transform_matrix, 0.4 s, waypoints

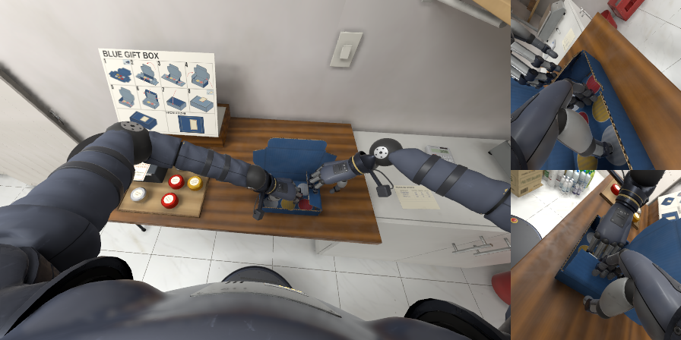R 445 -198 951, 0 -5 -100, -5 100 -5, 42, tips 16 26 124, 21 80 126, 4 86 125, -12 90 122, -27 92 108. L 424 -60 877, 18 -1 -98, -6 100 -2, 76, tips 13 -1 124, 20 -91 125, 4 -92 125, -12 -94 122, -28 -95 107. Base. Head 7 57. Camera 116 9 1545, 54 6 -84, 11 -99 0
right matrix: -0.999 -0.045 0.000 0.445 -0.045 0.997 -0.054 -0.198 0.002 -0.054 -0.999 0.951; gripper: 0.042; thumb: 0.016 0.026 0.124; index: 0.021 0.080 0.126; middle: 0.004 0.086 0.125; ring: -0.012 0.090 0.122; little: -0.027 0.092 0.108
left matrix: -0.982 -0.062 0.179 0.424 -0.064 0.998 -0.007 -0.060 -0.179 -0.019 -0.984 0.877; gripper: 0.076; thumb: 0.013 -0.001 0.124; index: 0.020 -0.091 0.125; middle: 0.004 -0.092 0.125; ring: -0.012 -0.094 0.122; little: -0.028 -0.095 0.107
base: 0.000 0.000 0.000
head: 0.115 0.997

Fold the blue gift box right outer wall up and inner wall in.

right matrix: -0.999 -0.045 -0.003 0.445 -0.045 0.997 -0.055 -0.179 0.005 -0.055 -0.998 0.926; gripper: 0.060; thumb: 0.015 0.010 0.125; index: 0.021 0.085 0.126; middle: 0.004 0.083 0.125; ring: -0.012 0.084 0.122; little: -0.027 0.086 0.110
left matrix: -0.982 -0.065 0.175 0.425 -0.064 0.998 0.009 -0.057 -0.176 -0.003 -0.984 0.865; thumb: 0.015 -0.001 0.124; index: 0.021 -0.093 0.125; middle: 0.004 -0.093 0.125
head: 0.113 0.995
